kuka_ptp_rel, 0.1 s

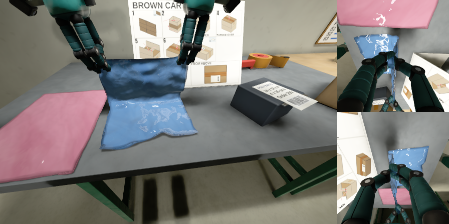R joints 90 49 -72 92 92 -80 -118, 505 -90 143, 4 15 -99, -100 0 -4, 0, tips 0 -2 145, 12 -1 145, -12 3 147. L joints 86 52 -69 96 90 -82 -118, 496 112 139, 4 -13 -99, 100 1 4, 0, tips 0 1 144, 12 -3 147, -12 -3 147. Torso joints 475. Base. Head -7 40. Camera 192 -10 236, 76 -9 -65, -12 -99 0

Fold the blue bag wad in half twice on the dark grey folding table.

R: PTP_REL {A1 0.49, A2 -0.71, A3 0.33, A4 -2.29, A5 1.01, A6 -1.00, A7 -1.46}
L: PTP_REL {A1 0.49, A2 -0.42, A3 0.33, A4 -1.66, A5 0.93, A6 -0.75, A7 -0.98}
